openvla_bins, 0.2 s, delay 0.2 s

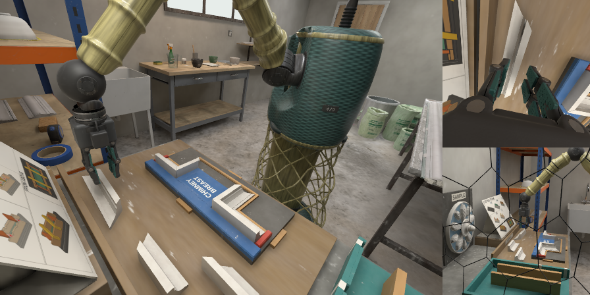R -312 62 538, -9 87 48, 73 -28 63, 36. Camera 447, 8 -87 -49

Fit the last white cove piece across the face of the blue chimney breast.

128 130 129 128 128 128 82
